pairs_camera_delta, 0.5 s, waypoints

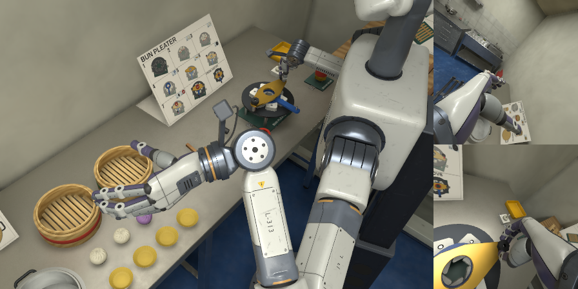R 273 -281 1739, -5 67 74, 3 -74 67, 21, tips 14 27 124, 25 63 126, 6 64 125, -10 43 56, -22 42 51. L -161 43 701, -91 -15 38, 37 -70 61, 96, tips 15 12 123, 21 -106 124, 4 -106 125, -13 -107 122, -28 -104 102. Base. Camera 1220, 4 -67 -74

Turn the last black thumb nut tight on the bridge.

R: position x=+2 y=+0 z=+0 rotation rx=-0.1 ry=+3.9 rz=+3.6 grip=-15 thumb thumb_x=+1 thumb_y=+11 thumb_z=-3 index index_x=-2 index_y=-8 index_z=-2 middle middle_x=+0 middle_y=-6 middle_z=-2 ring ring_x=+0 ring_y=+0 ring_z=+0 little little_x=+1 little_y=+0 little_z=+1 | L: position x=+1 y=+0 z=+0 rotation rx=+0.0 ry=+0.0 rz=+0.1 | base forward=+0 left=+0 turn_left=+0.0
